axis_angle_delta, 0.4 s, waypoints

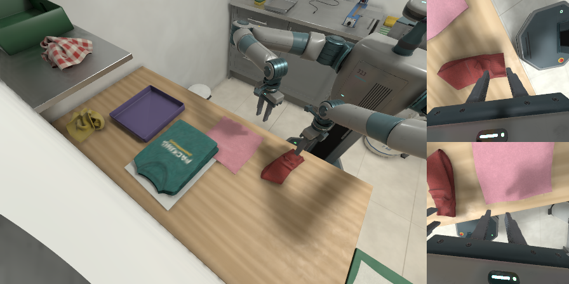R 468 -253 143, 0 0 -100, -10 -99 0, 38. L 423 -23 68, 10 -1 -100, -99 11 -10, 46. Base. Camera 1041 104 839, -34 -45 -82, -79 62 -1

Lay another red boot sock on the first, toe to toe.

right position: 0.0 0.0 0.0; rotation: -0.72 -0.51 -0.48 0.1
left position: -0.4 -0.6 -5.4; rotation: -0.21 0.93 0.31 0.1; gripper: 4.5
base: 0.0 0.0 0.0
